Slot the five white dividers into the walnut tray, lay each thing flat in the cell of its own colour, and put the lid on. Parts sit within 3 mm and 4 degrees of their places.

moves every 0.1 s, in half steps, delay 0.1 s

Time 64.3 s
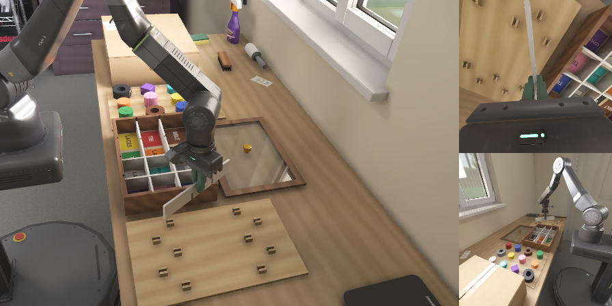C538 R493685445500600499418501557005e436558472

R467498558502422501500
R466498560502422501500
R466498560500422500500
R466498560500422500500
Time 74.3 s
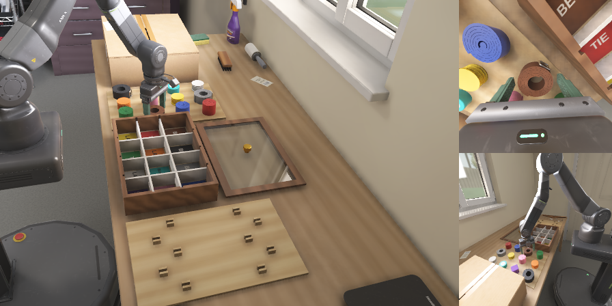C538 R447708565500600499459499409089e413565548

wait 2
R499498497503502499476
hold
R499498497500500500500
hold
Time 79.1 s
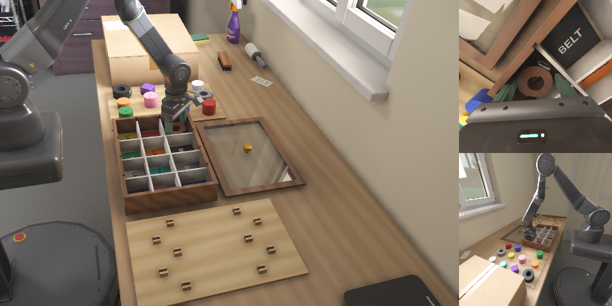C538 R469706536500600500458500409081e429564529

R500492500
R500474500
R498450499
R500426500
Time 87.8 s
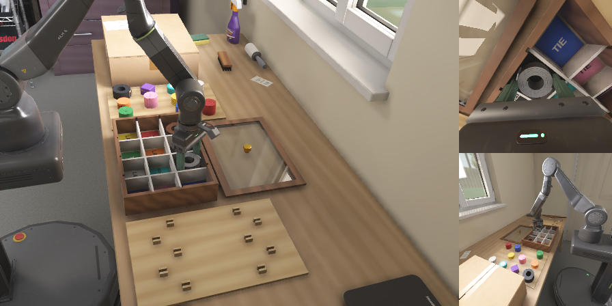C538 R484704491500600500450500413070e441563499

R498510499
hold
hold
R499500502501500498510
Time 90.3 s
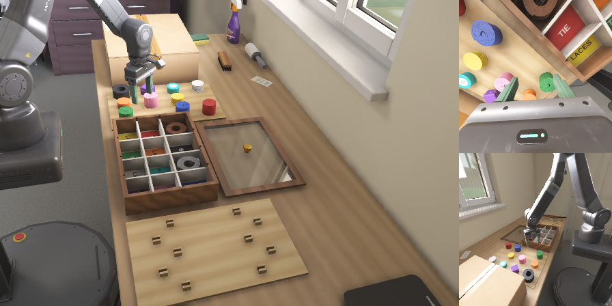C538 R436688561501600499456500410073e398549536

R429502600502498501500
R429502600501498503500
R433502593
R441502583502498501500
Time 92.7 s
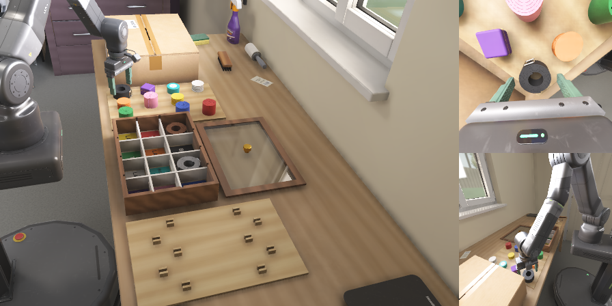C538 R410705599500600500458500409089e383565563

R499504497
hold
R501498498
R500498500500500500476
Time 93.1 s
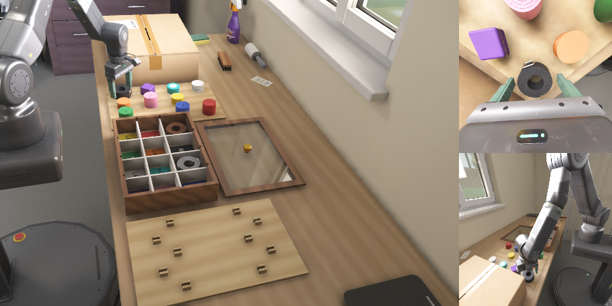C538 R410708599500600500458500409089e384567564

hold
hold
hold
hold
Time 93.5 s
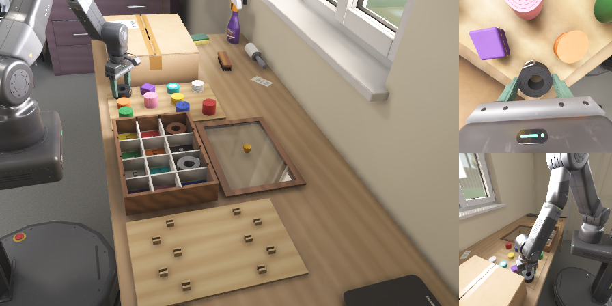C538 R410708599500600500458500409069e384567564

hold
R499496497
R499476497
R501450496
R505418491
R514400479
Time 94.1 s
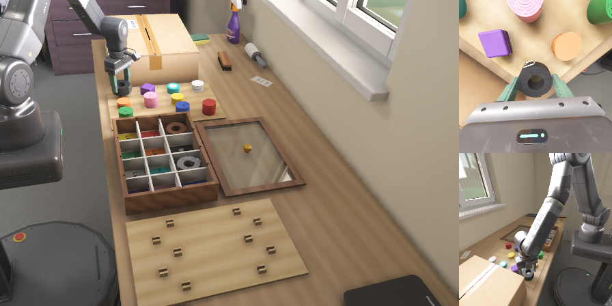C538 R410701599500600500458500409069e383563561

R536412451
R558442425
R572472409
R579490402
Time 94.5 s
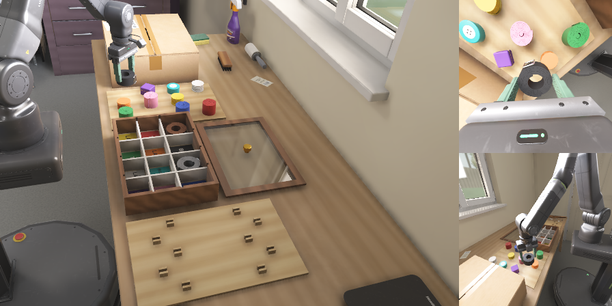C538 R419685587500600501458500409069e385551547

R580498399
R579498401
R579498401
R580498399
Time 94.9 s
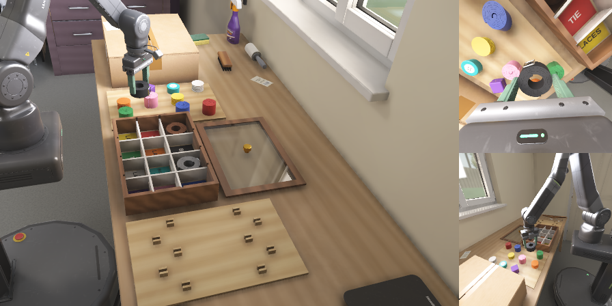C538 R436684565499600500458500409069e395547536

R580498399
R579500401
R579500401
R580498399
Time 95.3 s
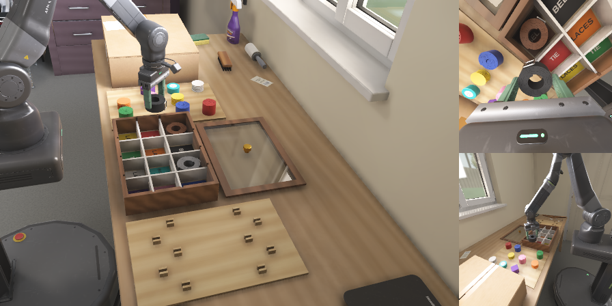C538 R453684543499600501458500409069e406547526

R580498399
R579500402
R571504412
R560510426
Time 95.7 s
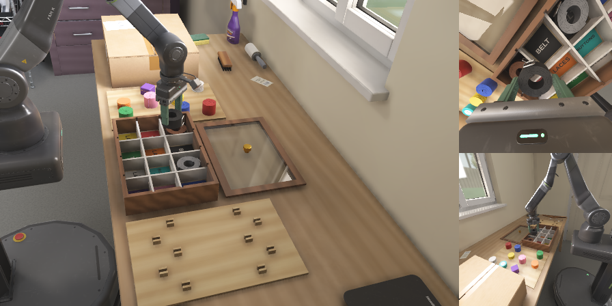C538 R469684522500600501458500409069e417548515

R541516449
R523520470
R510512489
hold
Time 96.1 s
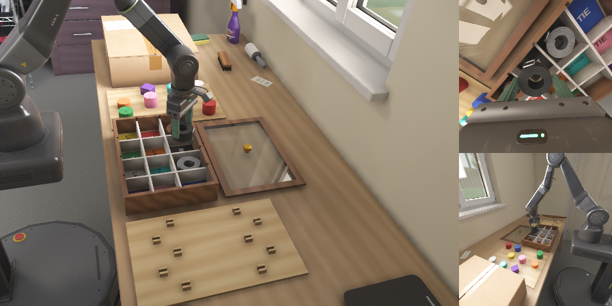C538 R477688512500600500458500409069e425552509

hold
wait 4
R497498501
hold
hold
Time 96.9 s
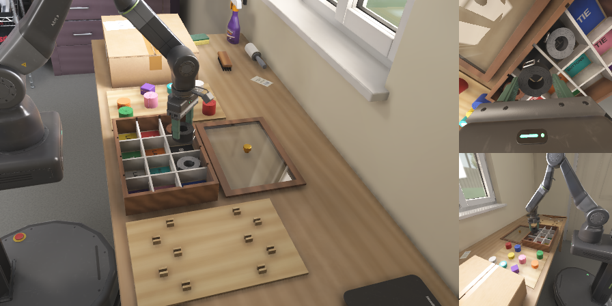C538 R477688512500600500458500409069e426552509

hold
R498508499
R498518499
R498530499
R500538500
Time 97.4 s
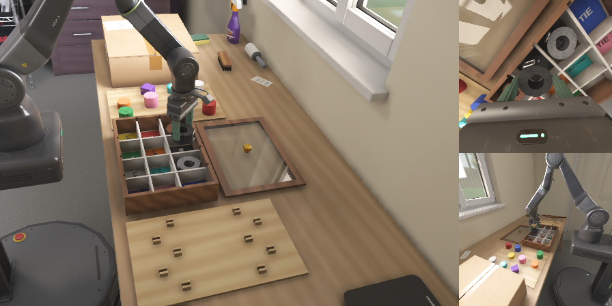C538 R477691513500600500458500409069e427554510

R500544500
R498542499
R499538497
R499532497
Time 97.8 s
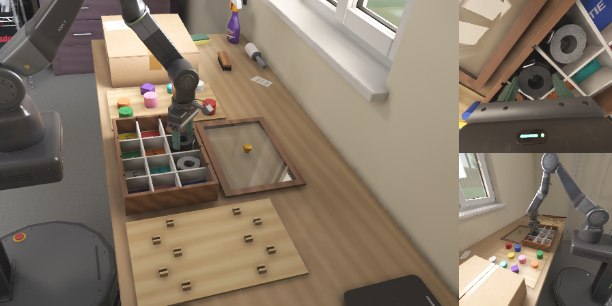C538 R477700513500600500458500409069e433560512

R498522499
R497514501
hold
hold
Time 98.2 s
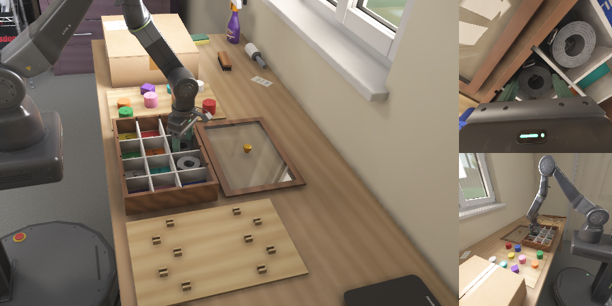C538 R477706513500600500458500409069e437564514

hold
R499500497500500500510
R499500497500500500508
hold
hold
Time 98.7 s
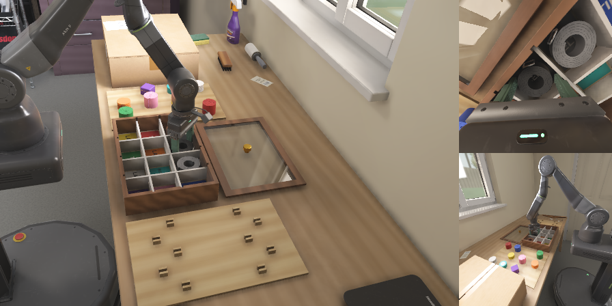C538 R477706512500600500458500409079e437564514

R498490499
R497470501
R497448501
R499428502
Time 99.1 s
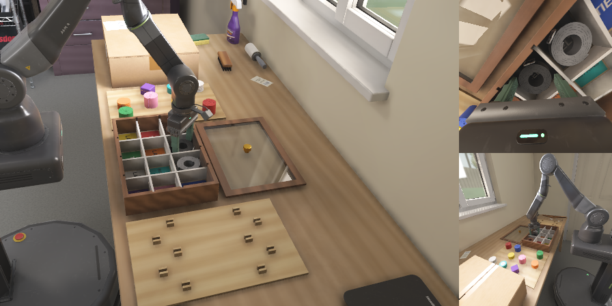C538 R477702513500600500458500409077e435562513

R494426523
R486438563
R482462595
R478486611500498500500
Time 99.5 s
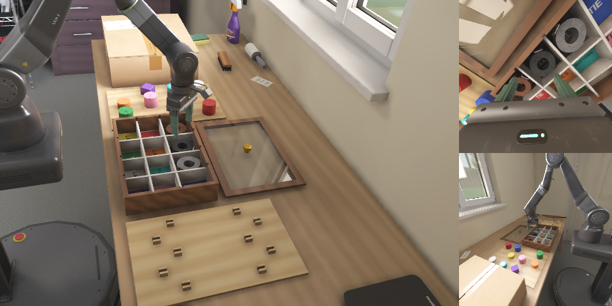C538 R476688522500600500458500409077e425553513

R476500617
R475504619500498500500
R476502619
R476502617
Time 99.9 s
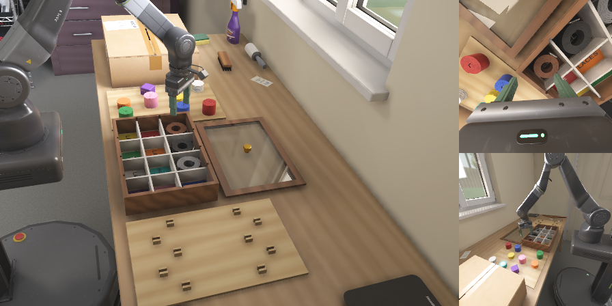C538 R471688547500600499459499409077e419555526

R478502617502498501500
R478502617
R476502617503498499500
R476502617
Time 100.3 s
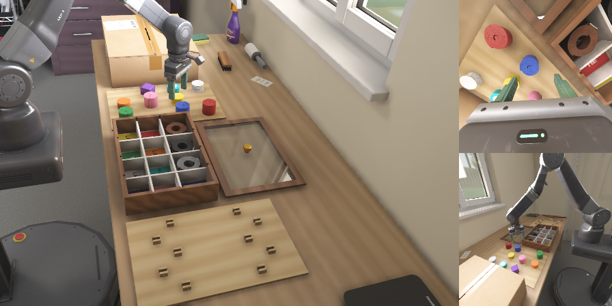C538 R467688573500600499460499408077e415560539

R476502617500498500500
R477502615
R479502607
R482502595
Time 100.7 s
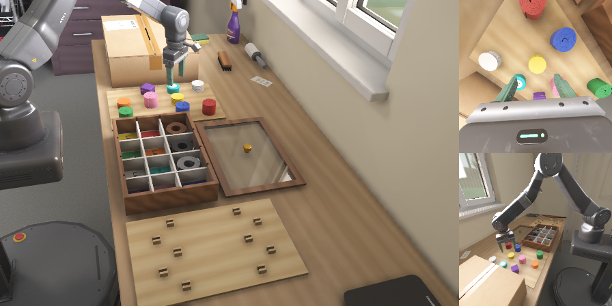C538 R462689599500600499461499408077e411568552

R485500573
R489500549
R493498527
R497498509
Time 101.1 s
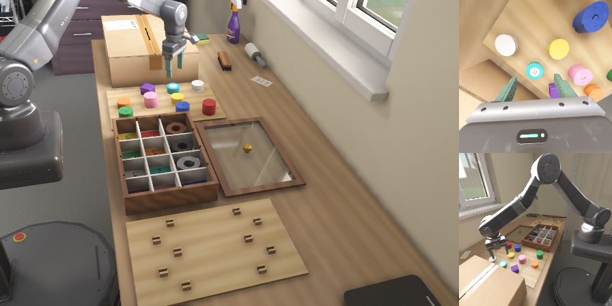C538 R460690614500600499461499408077e408575560

hold
hold
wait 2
R499498496
hold
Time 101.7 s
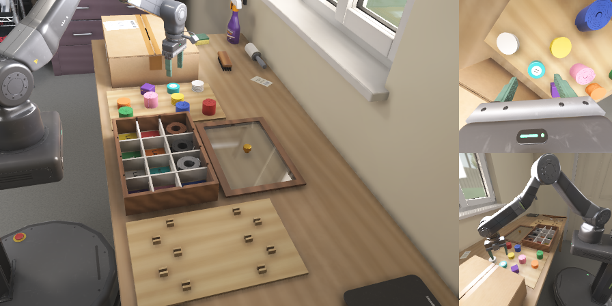C538 R460690614500600499461499408077e408576561

R499496496
hold
hold
R494522498502500501493
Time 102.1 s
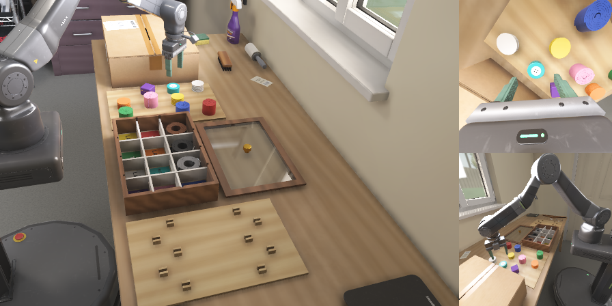C538 R460689614500600499461499408077e408575560

R490548499
R492566499
R494568498
R497556497
